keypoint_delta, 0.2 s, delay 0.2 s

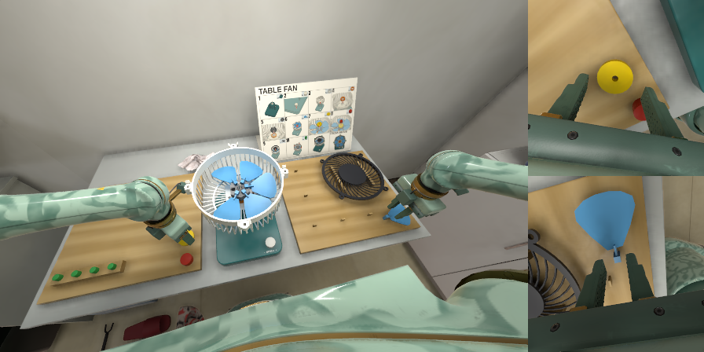R 419 510 252, 0 100 1, 20 1 -98, 26. L -247 523 184, 0 100 0, 82 0 -57, 66. Base. Camera 1366, 0 79 61, 100 0 0

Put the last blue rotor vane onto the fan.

R499507499 L500500500 B500500500
